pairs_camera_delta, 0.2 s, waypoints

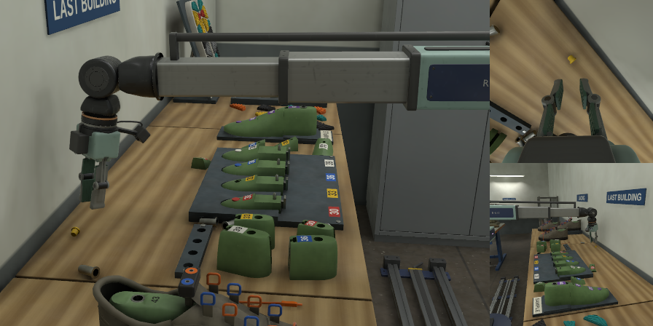R -285 64 1139, -15 95 27, -67 -30 68, 28. Camera 517, 2 -94 -34

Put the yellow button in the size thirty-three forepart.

position x=-17 y=+2 z=-9 rotation rx=+2.5 ry=-30.8 rz=-10.1
